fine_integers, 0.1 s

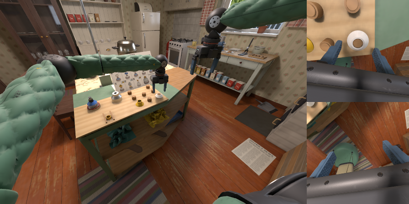R 601 -399 1054, 0 0 -100, 0 -100 0, 110. L 774 -215 855, 0 0 -100, 0 -100 0, 72. Camera 140 -23 1263, 77 -18 -62, -23 -97 0
60145,-39895,105394,-31402,-8,29,11000,77384,-21484,85475,-31413,8,-57,7203

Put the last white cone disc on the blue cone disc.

60161,-39904,105382,-31397,-19,39,11000,77370,-21563,84484,-31426,7,-64,7203
